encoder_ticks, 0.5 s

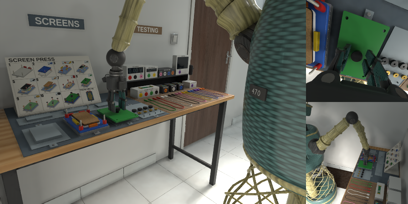R joints 144 26 -19 119 -24 -20 46, 561 -502 49, 1 0 -100, -81 -58 0, 44. Torso joints 621. Base. Camera 487 412 349, -10 -95 -29, -99 10 3
3691,2341,1827,3404,1776,1822,2574,44,621,0,0,2048

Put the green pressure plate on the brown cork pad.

3691,2341,1827,3404,1776,1821,2574,0,621,0,0,2048
